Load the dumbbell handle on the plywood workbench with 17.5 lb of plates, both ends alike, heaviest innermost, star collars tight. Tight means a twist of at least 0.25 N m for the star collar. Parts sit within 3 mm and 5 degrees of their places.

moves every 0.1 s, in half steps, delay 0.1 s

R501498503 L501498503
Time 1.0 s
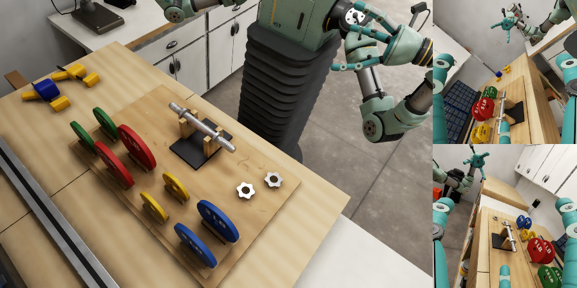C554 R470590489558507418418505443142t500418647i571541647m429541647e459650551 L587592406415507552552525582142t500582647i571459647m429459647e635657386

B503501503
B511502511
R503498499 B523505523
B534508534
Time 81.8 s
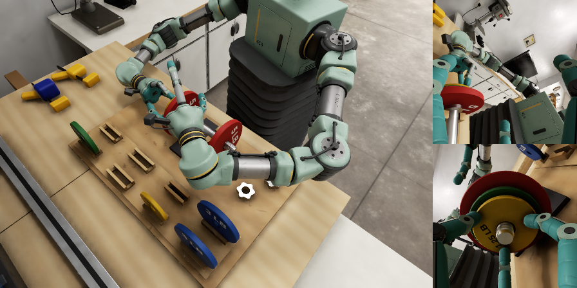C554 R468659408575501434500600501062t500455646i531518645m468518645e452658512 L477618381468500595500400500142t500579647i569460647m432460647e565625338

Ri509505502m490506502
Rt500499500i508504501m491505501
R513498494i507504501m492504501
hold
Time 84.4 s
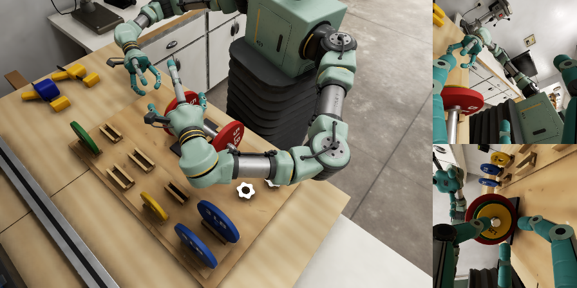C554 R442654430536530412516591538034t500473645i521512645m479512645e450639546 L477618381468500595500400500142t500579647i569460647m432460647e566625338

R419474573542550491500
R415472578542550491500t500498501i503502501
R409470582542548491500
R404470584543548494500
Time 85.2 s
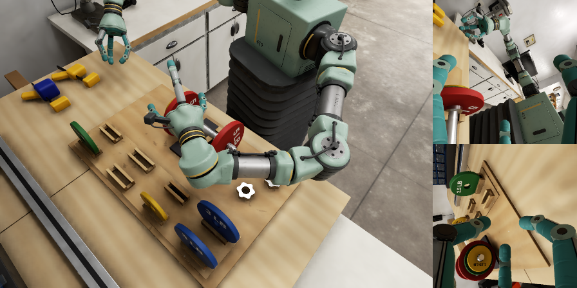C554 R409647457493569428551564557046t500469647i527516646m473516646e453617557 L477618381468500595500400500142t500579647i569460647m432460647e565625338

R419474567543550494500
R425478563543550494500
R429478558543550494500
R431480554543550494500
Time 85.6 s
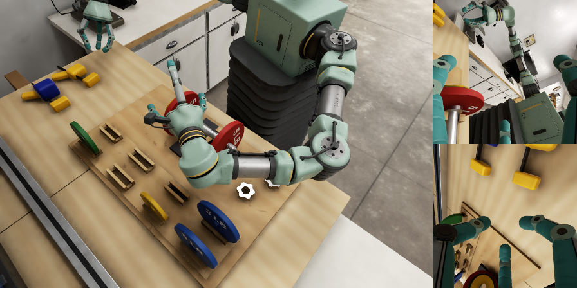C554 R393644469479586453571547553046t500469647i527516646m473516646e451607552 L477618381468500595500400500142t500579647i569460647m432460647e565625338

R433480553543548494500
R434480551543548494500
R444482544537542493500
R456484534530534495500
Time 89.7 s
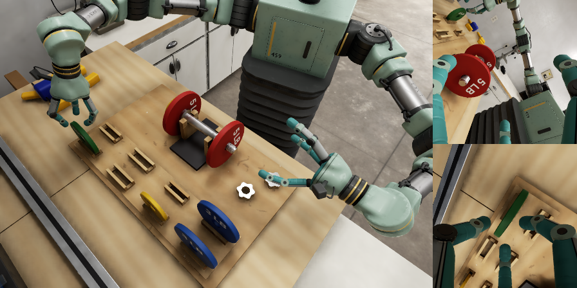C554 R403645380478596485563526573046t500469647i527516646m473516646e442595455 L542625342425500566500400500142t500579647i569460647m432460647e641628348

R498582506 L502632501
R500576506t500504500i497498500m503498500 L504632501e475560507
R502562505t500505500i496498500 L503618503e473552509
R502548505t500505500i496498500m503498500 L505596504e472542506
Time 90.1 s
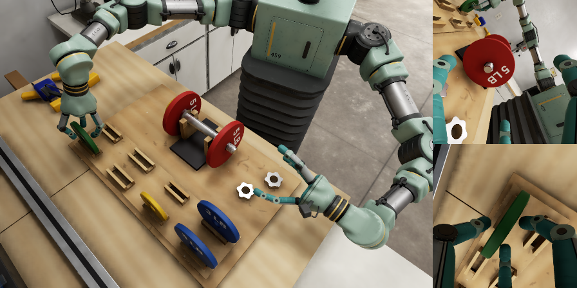C554 R403659381478596485563526573043t500471647i526515646m474515646e440603457 L542649341425500567500400500142t500579647i569460647m432460647e639639350

R503528503t500505500i496498500m503498500 L503558503
Rt500505500i496498500m503498500
Rt500505500i496498500m503498500
Rt500505500i496498500m503498500
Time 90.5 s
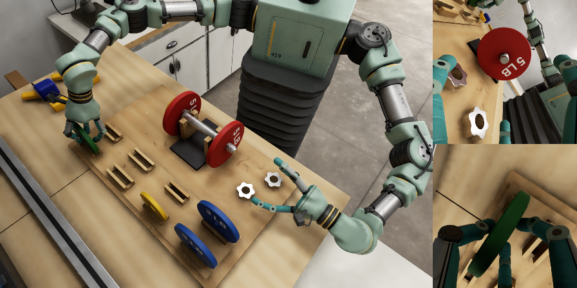C554 R403665381478596485563526573032t500477647i521512646m478513646e439606458 L543659341425500567500400500142t500579647i569460647m432460647e637645351

Rt500505500i496497500m503498500
Rt500505500i496497500m503498500
Rt500499500i496497500m504498500
Rt500499500i496498500m504498500
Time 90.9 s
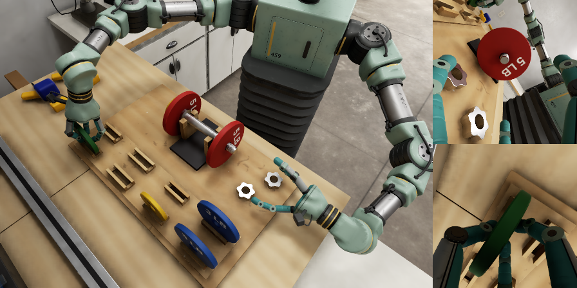C554 R402665381478596485563526573023t500482647i516509647m482511646e439606457 L543659341425500567500400500142t500579647i569460647m432460647e637645351

Ri496498500m504498500
Ri495497500m504498500
hold
Ri495497500m504498501
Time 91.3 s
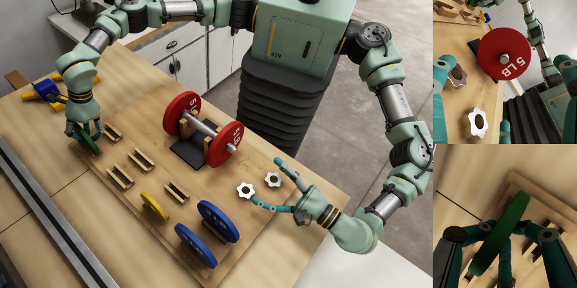C554 R403665381478596485563526573018t500480647i513508647m486509646e439606458 L543659341425500566500400500142t500579647i569460647m432460647e637645351

Ri495497499m504498500
Ri495496499m504497500
Ri495496499m505497499
Ri495496500m505497500
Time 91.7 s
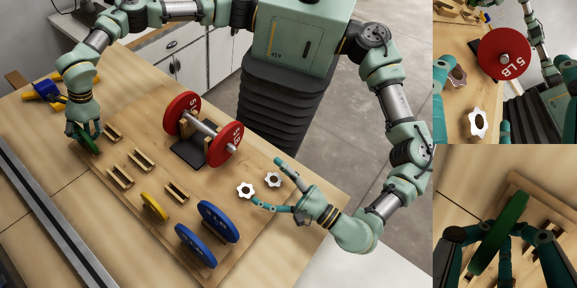C554 R403665381478596485563526573013t500479647i508506647m489507647e439606458 L543659341425500566500400500142t500579647i569460647m432460647e637645351

Rm504497500
Rt500501499m504497500
Rt500507497i492494495m506496496
R502484501t500518492i480487485m519489486
R502456501t500527485i469481472m529483474
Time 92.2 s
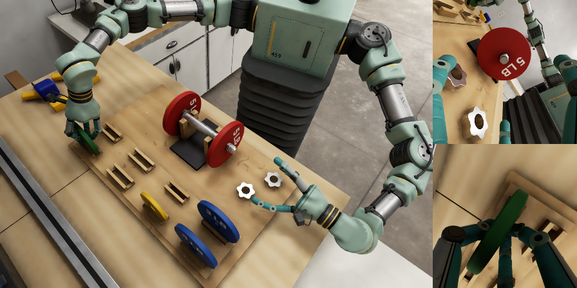C554 R403665381478596485563526573009t500479647i507505648m493505648e439606457 L543659341425500567500400500142t500579647i569460647m432460647e637645351

R518428499499494504500t500527484i469483470m531480470
R546402493498484510500t500524485i470484472
R582390490498472516500m530480472 L509494506499500502500
R607396487498466521500i471487474m526479474
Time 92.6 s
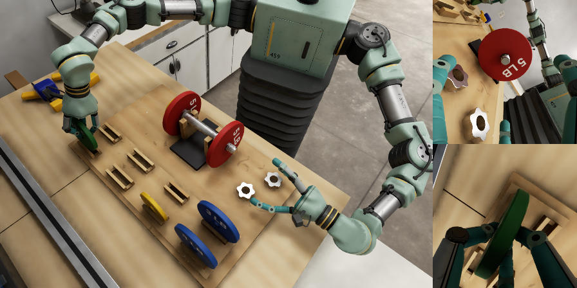C554 R404657380478596485561526575000t500487644i502497644m499507644e439602458 L542659341425500567499400500142t500579647i569460647m432460647e637645351

R616408484497462523500i473489476
R615420482497460523500m520477476
R613426481499460523500t500495502i506506505m492492503
R613428481499460523500t500505498i494499497m503486496
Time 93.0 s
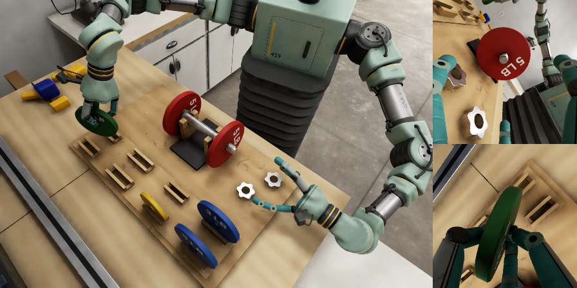C554 R423642377469592477539534586003t500486644i498496642m504510643e440593462 L543659341425500566500400500142t500579647i569460647m432460647e637645351

R618432480499460523500t500516491i483493486m514480484
R624436481497460523500t500525484i475487475m524474471
R629442480497460523500t500524485i477488476m524475472
R631448479497462523500t500523486i479488479
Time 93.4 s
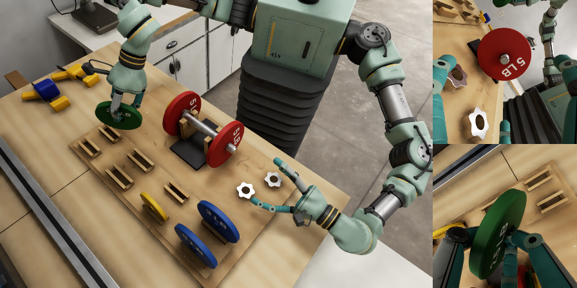C554 R445630373463587467509538592004t500486644i494496640m503509644e445583459 L542659341425500567500400500142t500579647i569460647m432460647e637645351

R631458479500462522500t500522487
R631466479500462522500m522476474
R631474479501464520500 L500498504
R632480477499464519500
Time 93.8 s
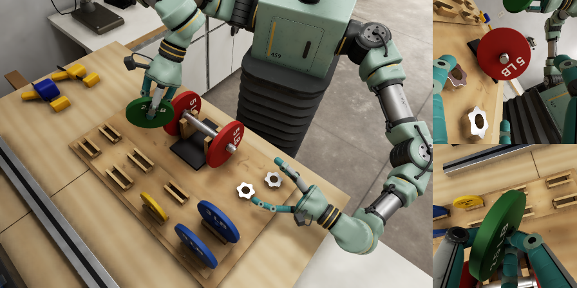C554 R465624369460582459485538591004t500486644i494496640m504509644e450577453 L543659341425500567500400500142t500579647i569460647m432460647e637645351

R634486478499466519500
R633490480499466519500
R633494480498466521500
R631498479497464518500
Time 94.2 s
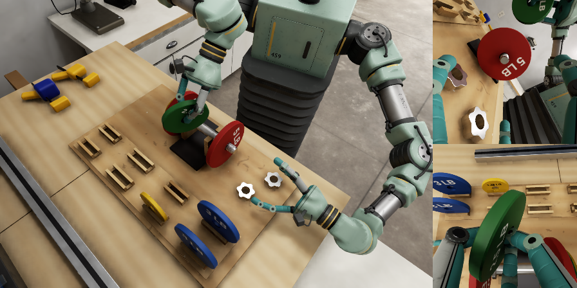C554 R488623364460577450461535585004t500486644i494496640m504509644e460571442 L543659341425500567500400500142t500579647i569460647m432460647e637645351

R626514482498464521500
R619534483498462521500
R602562487498462521500 L500496504
R584588490499464519500
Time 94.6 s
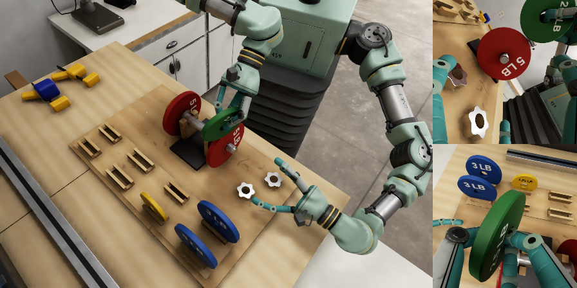C554 R510626360463571441440530574004t500486644i494496640m504509643e473568429 L543659341425500567500400500142t500579647i569460647m432460647e637645351

R562610495500466517500i481490481m520476476
R545614496500470517500
R532608500498474514500
R525590503499478513500
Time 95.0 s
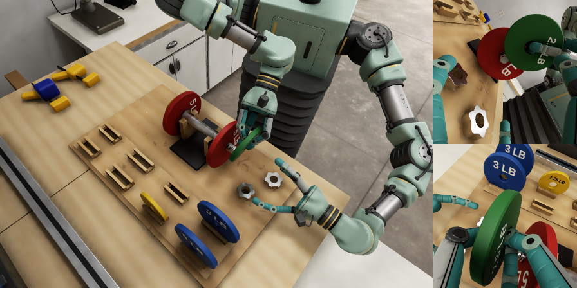C554 R523644357468567433422522559006t500486644i492495638m506508642e482575417 L543659341425500566500400500142t500579647i569460647m432460647e637645351

R519560506499484508500
R510526506
hold
hold
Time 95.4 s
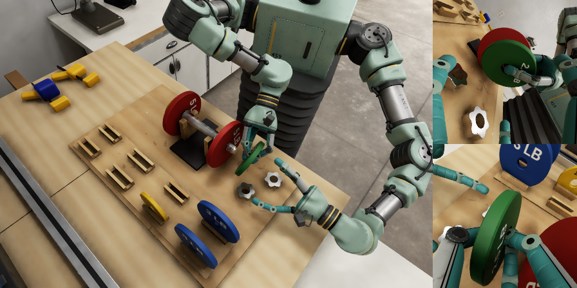C554 R527658356471565430415517550006t500486644i492495638m506508642e486583411 L543659341425500567500400500142t500579647i569460647m432460647e637645351

hold
R500492504
R500492504495502496500
R500494506489506489500
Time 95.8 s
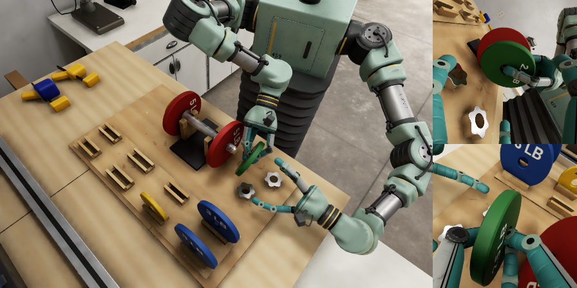C554 R527658356471565430415517550006t500486644i492495638m506508642e486583411 L543659341425500567500400500142t500579647i569460647m432460647e637645351

R499494508483508483500e490512503 L492498514503498503500
R499494508482510480500e500494504 L477500532507496509500
R500494506485508483500e511480504 L462504552512492513500
L451506564515490517500
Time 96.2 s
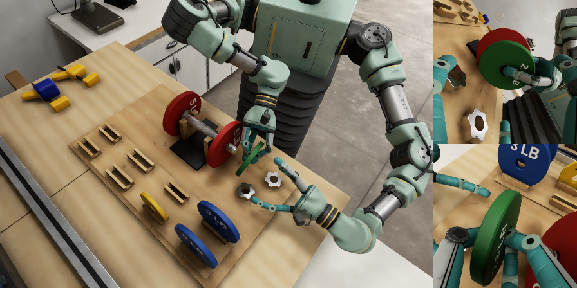C554 R527658356474561425420530552006t500487644i492495638m506508642e486582411 L541659343425496565503400497142t500579647i569460647m432460647e637648352

L449502563513490516500
L450496555510494513500
L460492540t500495500i496502500m504502500
L472492526
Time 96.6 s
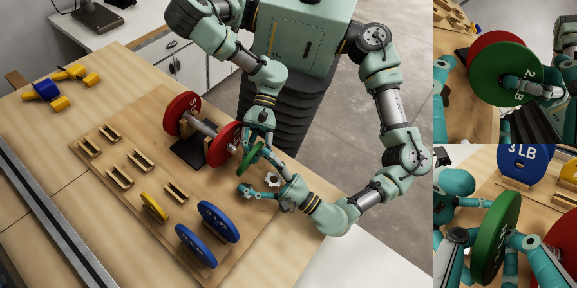C554 R527658357475560424421533552006t500487644i492495638m506508642e486581412 L532660353422484561512401490142t500579647i568460647m432460647e636656355

L486494514i496502500
Lt500497500i497502500m503502500
L500496506i497502500m503502500
Lt500498500i497502500m503502500
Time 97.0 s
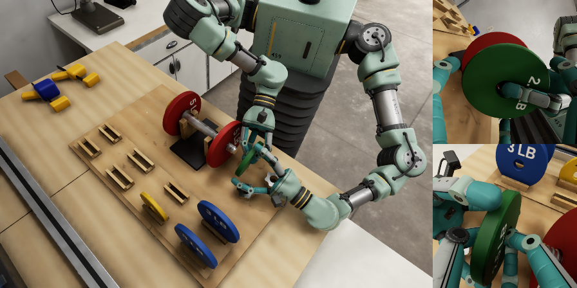C554 R527658356475560424422533553006t500487644i492495638m506508642e486581411 L529659355422484561513401490132t500574647i564463647m436463647e635656355

Lt500498500i497502500m503502500
Lt500497499i497502499m503502499
Lt500497499i497502499m503502499
R500492506 Lt500497500i497502500m503502500
Lt500497500i496503500m504503500
Lt500499500i495503500m505503500
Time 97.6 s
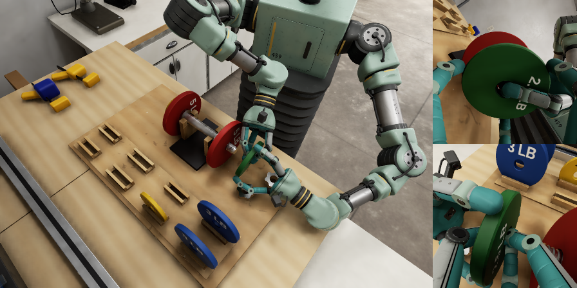C554 R527658356475560424421533553006t500487644i492495638m506508642e486581412 L529659355422484561513401490117t500569646i557467646m443467647e635656355

R500498504t500512494i490495492m512489490 Lt500501500i499500500
R500500504t500501500i499500500m501500500e503498499 Lt500489501i486508501m514507501
R498502506t500499500i501501500m499501500e504498500 Lt500475501i471517499m528516499
R500498506t500498500i502501500m497501500 Lt500466499i457526494m541524494
Rt500497499i503501499m496500499 Lt500469499
